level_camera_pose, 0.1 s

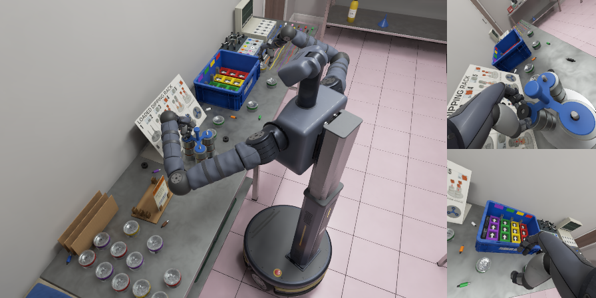R 188 993 1534, -7 100 -6, -63 0 78, 42, tips 15 18 125, 24 75 126, 6 75 125, -10 40 66, -22 39 60. L -222 1123 1126, 0 100 0, -30 0 -95, 25, tips 18 -26 124, 24 -68 125, 5 -65 125, -9 -40 61, -21 -40 55. Base. Camera 1305, -3 74 67, 100 4 0
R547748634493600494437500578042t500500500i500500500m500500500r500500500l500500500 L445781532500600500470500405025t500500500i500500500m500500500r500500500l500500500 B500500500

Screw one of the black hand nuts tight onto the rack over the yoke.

R547748633493600494437500578042i500501500 L445781531500600500449500414010t499472490i498517495m500513494r500500498l500500498
